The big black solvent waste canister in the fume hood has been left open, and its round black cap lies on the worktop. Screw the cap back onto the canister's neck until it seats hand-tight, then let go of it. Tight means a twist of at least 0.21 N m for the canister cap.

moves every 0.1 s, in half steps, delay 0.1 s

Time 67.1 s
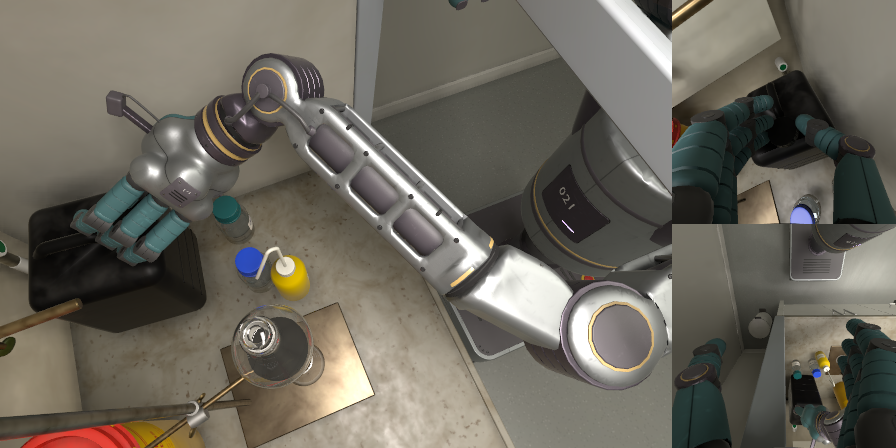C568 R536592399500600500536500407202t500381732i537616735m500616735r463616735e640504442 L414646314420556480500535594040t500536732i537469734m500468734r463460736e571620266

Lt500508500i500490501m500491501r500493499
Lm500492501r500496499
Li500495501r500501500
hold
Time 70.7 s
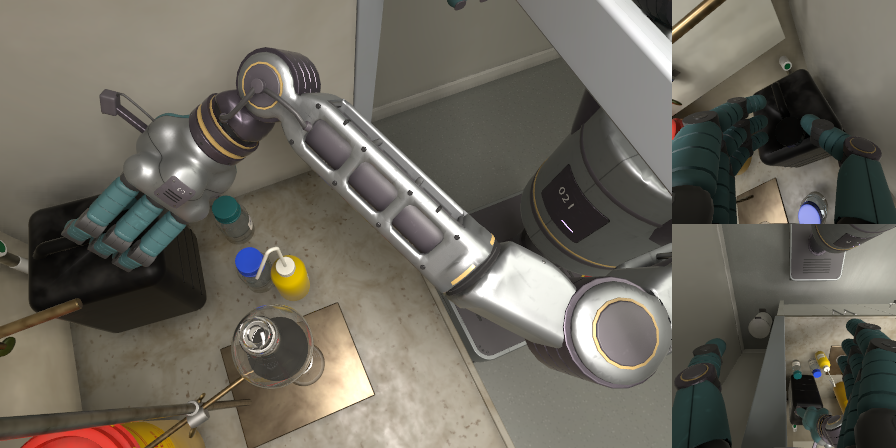C568 R536592399500600500536500407202t500381732i537616735m500616735r463616735e641504442 L416644311420556478501538592060t500547732i537458735m500459735r463458735e572618265

L534498488e510514478
L531500485t500496499
L528500478t500495499
L525496473t500495499
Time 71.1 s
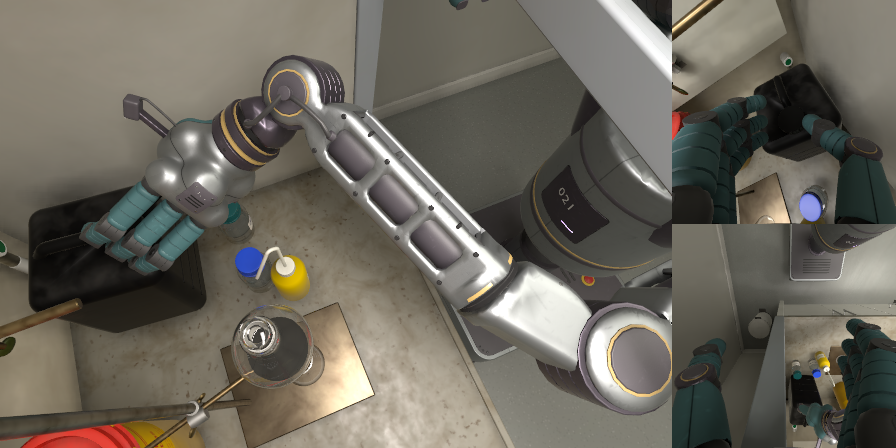C568 R536592399500600500536500407202t500381732i537616735m500616735r463616735e640505442 L422644310420555478501538593060t500548732i537458735m500459735r463458735e575620259

L523496467t500494499
L519496466
L519492480t500493499
L518488502t500492499e500502502
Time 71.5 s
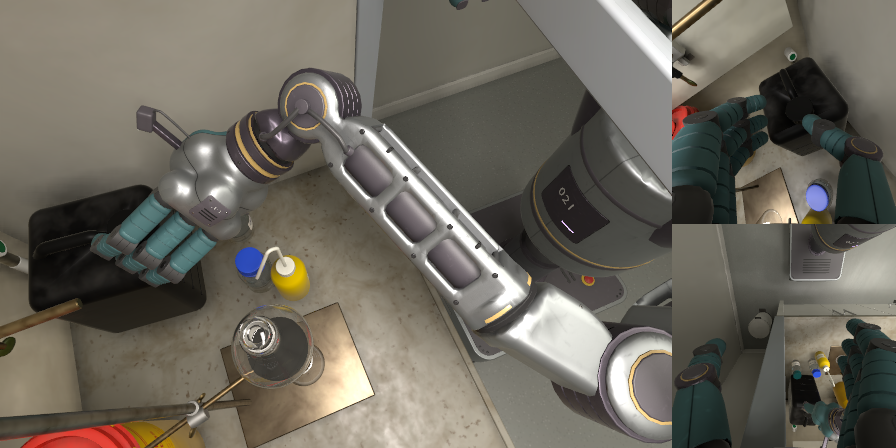C568 R537592399500600500536500407202t500381732i537616735m500616735r463616735e640505442 L426644305420556479502538592059t500546732i537458735m500459735r463458735e578620253

L498484534t500493499e481494534
L467486556t500499500e465490567
L441494547t500503500e459488580
L431502522e466492570
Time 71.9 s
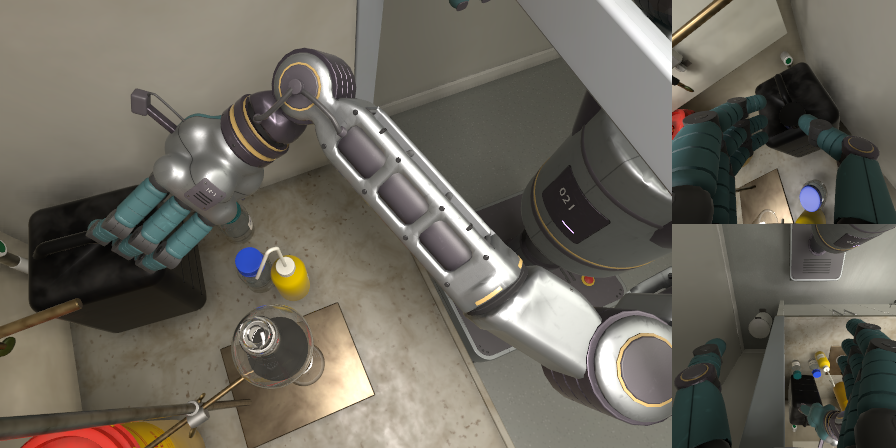C568 R536592399500600500536500407202t500381732i537616735m500616735r463616735e640504442 L421642313420556478501538592054t500541732i537458735m500459735r463458735e573618263

L457506489t500503500e486504532
L494506474e505512489
L523500475e512514470
L531498485e510516476
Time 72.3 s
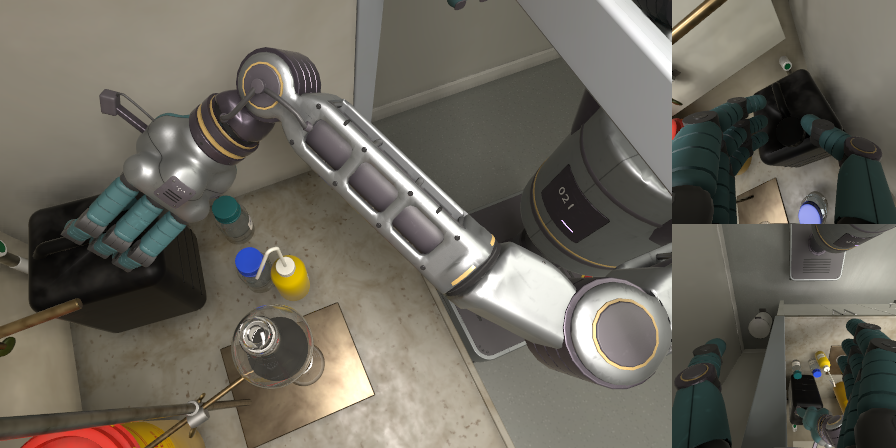C568 R536592399500600500536500407202t500381732i537616735m500616735r463616735e641504442 L416643311420556478501538593060t500547732i537458735m500459735r463458735e572619264

L532500487t500497500
L529498485t500496500
L528500478
L525500473t500495499
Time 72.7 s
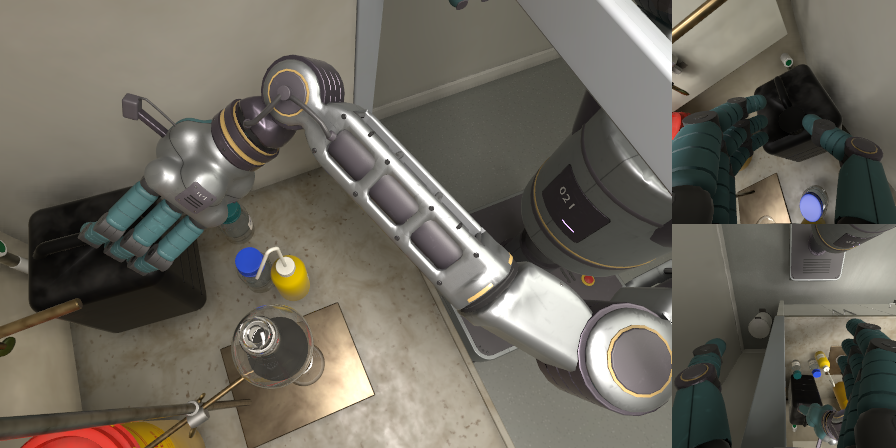C568 R536592399500600500536500407202t500381732i537616735m500616735r463616735e640504442 L422644310420555478501538593060t500547732i537458735m500459735r463458735e575620259

L520498468t500494499
L517498467
L522494479t500493499
L523490498t500492499
